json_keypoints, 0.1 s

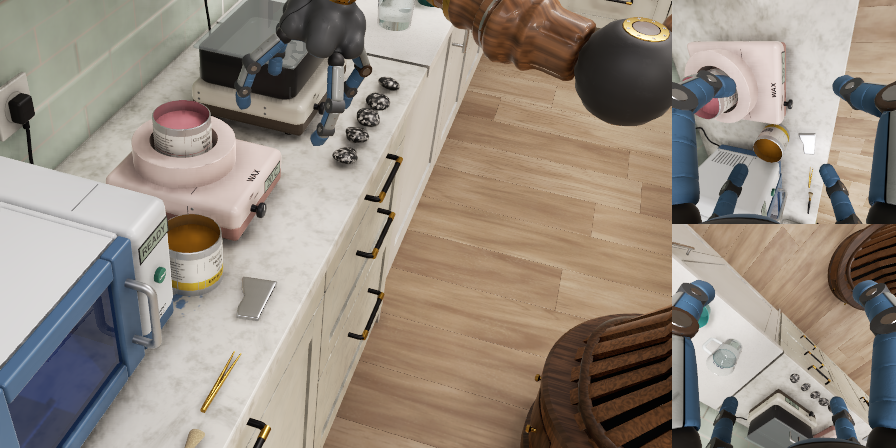R 558 -414 1231, 0 0 -100, 0 100 0, 195, tips 0 -110 179, 109 0 179, 0 109 179, -109 0 179. L 805 389 1088, 27 4 -96, -68 -70 -22, 150, tips 0 85 179, 84 0 179, 0 -85 179, -84 0 179. Camera 445 1401 1711, 21 -75 -63, -95 -32 6
{"right": {"points": [558.3, -413.6, 1351.1, 558.0, -521.5, 1231.3, 558.0, -306.1, 1230.9], "thumb": [0.0, -109.6, 178.9], "index": [109.4, 0.0, 179.0], "middle": [0.0, 109.4, 179.0], "ring": [-109.4, 0.0, 179.0]}, "left": {"points": [772.0, 384.3, 1203.3, 747.2, 329.7, 1069.1, 862.3, 448.9, 1106.9], "thumb": [0.0, 84.7, 178.7], "index": [83.8, 0.0, 179.4], "middle": [0.2, -84.9, 179.3], "ring": [-84.5, -0.3, 179.0]}}

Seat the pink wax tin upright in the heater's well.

{"done": true}
